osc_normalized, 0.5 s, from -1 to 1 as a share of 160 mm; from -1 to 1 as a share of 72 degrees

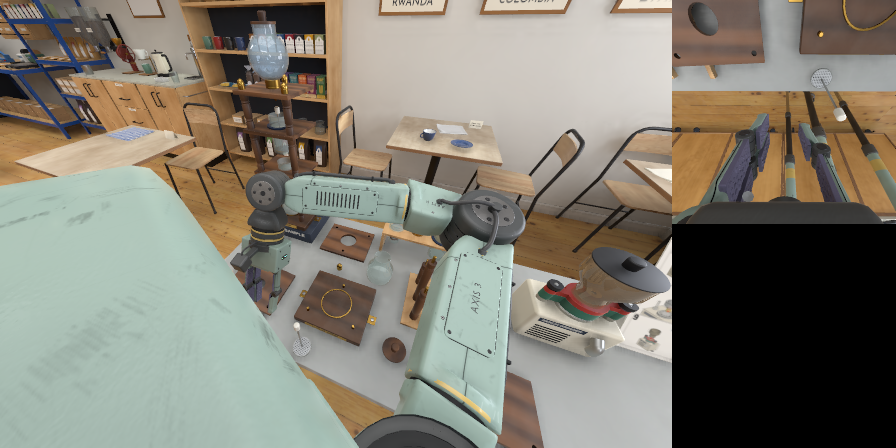R 266 359 163, -38 -18 -91, 43 -90 0, 38. Base. Head 48 42. Camera 212 62 615, 50 55 -67, 74 -67 0

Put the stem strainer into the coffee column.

[0.084, -0.231, -0.001, 0.000, 0.000, 0.131, 0.37, 0.000, 0.000, 0.000, 0.000, 0.000]
